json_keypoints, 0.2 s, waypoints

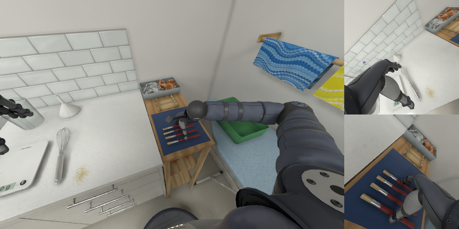R 470 -204 933, -13 1 -99, 99 -1 -13, 96, tips 15 -12 123, 24 106 124, 7 106 125, -10 40 66, -21 39 60. L 434 277 1201, 0 0 -100, -100 0 0, 96, tips 15 12 123, 21 -106 124, 4 -106 125, -13 -107 122, -28 -104 102. Base. Head -20 46. Camera 126 -28 1441, 66 -24 -72, -34 -94 0
{"right": {"points": [485.6, -204.6, 1051.8, 412.2, -203.6, 940.6, 527.2, -204.3, 925.2], "thumb": [14.9, -12.1, 123.0], "index": [23.5, 106.0, 124.2], "middle": [6.7, 106.0, 125.1], "ring": [-9.9, 40.2, 65.9], "little": [-21.2, 38.8, 59.9]}, "left": {"points": [433.9, 277.6, 1320.6, 375.8, 277.4, 1200.6, 491.8, 277.5, 1200.6], "thumb": [15.1, 12.0, 123.1], "index": [21.1, -105.7, 124.2], "middle": [4.0, -106.2, 125.3], "ring": [-12.5, -106.9, 121.5], "little": [-28.1, -104.4, 102.2]}, "base": [0.0, 0.0, 0.000], "head": [-0.350, 0.797]}

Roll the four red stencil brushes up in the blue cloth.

{"right": {"points": [479.0, -205.1, 1051.1, 406.7, -204.1, 939.2, 521.8, -204.8, 924.9], "thumb": [15.0, -12.1, 123.4], "index": [23.2, 105.7, 124.3], "ring": [-10.0, 40.6, 65.0], "little": [-20.9, 38.7, 59.9]}, "left": {"points": [433.7, 277.6, 1320.6, 375.7, 277.4, 1200.7, 491.7, 277.5, 1200.6]}}
